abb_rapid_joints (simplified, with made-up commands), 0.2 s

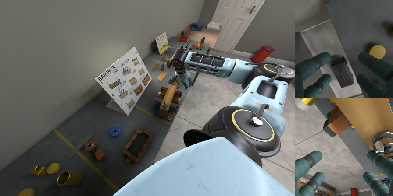R joints 90 91 -95 113 64 -98 27, 378 -523 152, -4 -45 -89, 100 -9 0, 63, tips 18 -38 131, 19 41 131, -19 38 131, -19 -38 131. L joints 68 91 -63 96 91 -94 96, 401 510 181, 0 0 -100, 1 -100 0, 38, tips 19 27 131, 19 -26 131, -19 -27 131, -19 27 132. Torso joints 735. Base. Head -35 50. Camera 116 -45 581, 53 -37 -76, -58 -81 0
T_ROB_R: MoveAbsJ [90.2,91.1,-94.5,113.3,64.0,-98.2,26.5], v10, fine, tool0;
T_ROB_R: g_MoveTo 62.7;
T_ROB_R: Set_thumb [18.4,-38.1,130.9];
T_ROB_R: Set_index [18.6,40.8,131.1];
T_ROB_R: Set_middle [-18.6,37.7,131.3];
T_ROB_R: Set_ring [-18.6,-38.0,131.3];
T_ROB_L: MoveAbsJ [67.6,91.0,-62.9,96.4,90.7,-94.3,95.9], v10, fine, tool0;
T_ROB_L: g_MoveTo 37.7;
T_ROB_L: Set_thumb [18.6,27.5,130.7];
T_ROB_L: Set_index [18.6,-26.4,130.9];
T_ROB_L: Set_middle [-18.6,-27.1,131.2];
T_ROB_L: Set_ring [-18.6,27.5,131.5];
Set_torso [734.9];
Set_base [0.0,0.0,0.0];
Set_head [-35.4,49.7];

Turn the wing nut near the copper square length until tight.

T_ROB_R: MoveAbsJ [89.7,88.2,-94.2,114.1,64.3,-98.9,28.2], v100, fine, tool0;
T_ROB_R: g_MoveTo 59.0;
T_ROB_R: Set_thumb [18.4,-38.3,131.0];
T_ROB_R: Set_index [18.6,36.8,131.1];
T_ROB_R: Set_middle [-18.6,37.6,131.1];
T_ROB_R: Set_ring [-18.6,-37.6,131.3];
T_ROB_L: MoveAbsJ [67.6,90.9,-62.9,96.3,90.7,-94.3,95.8], v10, fine, tool0;
T_ROB_L: g_MoveTo 38.2;
T_ROB_L: Set_thumb [18.7,27.7,130.7];
T_ROB_L: Set_index [18.6,-26.8,131.0];
T_ROB_L: Set_middle [-18.6,-27.4,131.2];
T_ROB_L: Set_ring [-18.6,27.4,131.6];
Set_base [0.0,0.1,0.0];
Set_head [-35.3,49.7];
